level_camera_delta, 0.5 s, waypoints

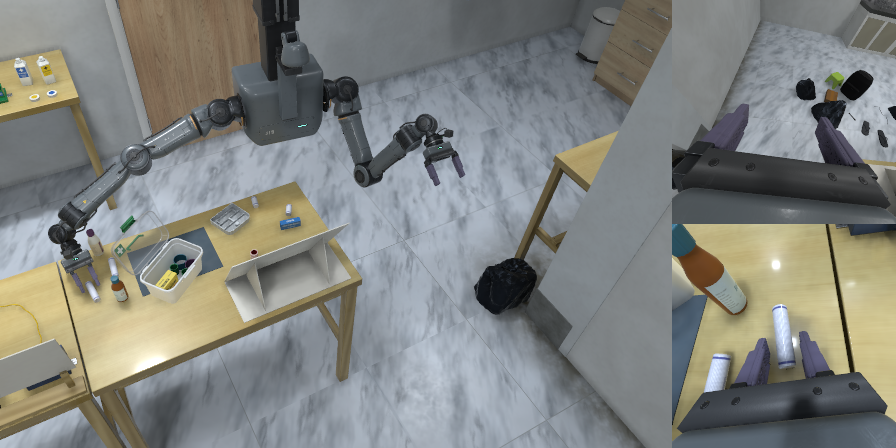R -813 1644 1164, 42 70 -58, -81 0 -59, 43. L 443 1344 1445, 38 50 -78, -90 0 -44, 94. Base. Camera 2465, 2 74 67, 100 -3 0

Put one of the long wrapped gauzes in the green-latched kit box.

R500500500500500500474 L500500500 B500500500
